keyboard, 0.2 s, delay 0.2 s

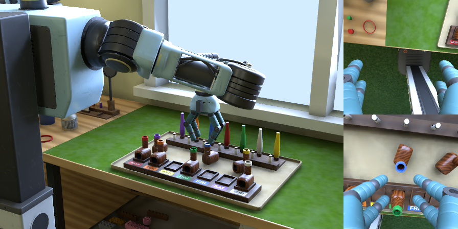R 94 550 1372, -1 100 -1, 90 0 -44, 38, tips 19 -27 131, 19 27 131, -19 27 131, -19 -27 131. L -359 352 1480, 0 100 0, 89 0 -46, 112, tips 19 66 131, 19 -66 131, -19 -66 131, -19 66 131. Base. Camera 1439, 0 33 94, 100 1 0

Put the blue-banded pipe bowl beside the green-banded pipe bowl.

-
